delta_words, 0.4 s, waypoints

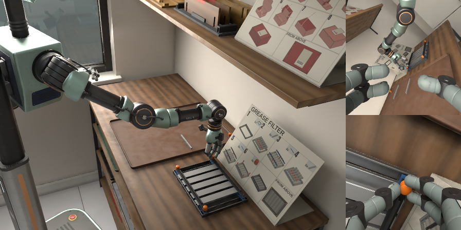R 200 922 1128, 3 100 -2, 65 0 76, 5, tips 0 -11 145, 12 10 146, -12 12 146. L -369 720 1410, 73 1 -68, -44 78 -45, 33, tips 0 26 129, 12 -24 130, -12 -24 130. Base. Camera 974, 1 53 85, 100 -2 0

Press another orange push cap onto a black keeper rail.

R left 1 down 12 close 5t500511495i500494498m500491496 L right 0 open 1t500500500i500500500m500500500 B500500500
